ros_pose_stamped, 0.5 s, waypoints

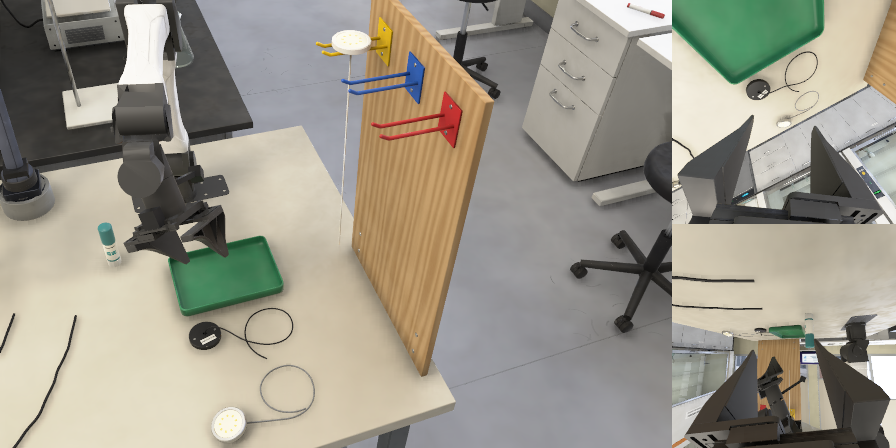R 237 -48 118, 23 75 -62, -97 17 -16, 75. L 393 295 150, 50 17 -85, 47 76 44, 75. Camera 1142 212 932, -66 28 -69, 35 94 4
right_pose: {position: {x: 0.2366, y: -0.0483, z: 0.1178}, orientation: {x: -0.606, y: 0.664, z: 0.223, w: 0.376}}
right_gripper: {position: 0.0750}
left_pose: {position: {x: 0.3928, y: 0.2947, z: 0.1501}, orientation: {x: 0.300, y: 0.913, z: 0.167, w: 0.220}}
left_gripper: {position: 0.0750}

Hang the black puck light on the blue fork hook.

left_pose: {position: {x: 0.4287, y: 0.2708, z: 0.1038}, orientation: {x: 0.529, y: 0.824, z: 0.205, w: 0.001}}
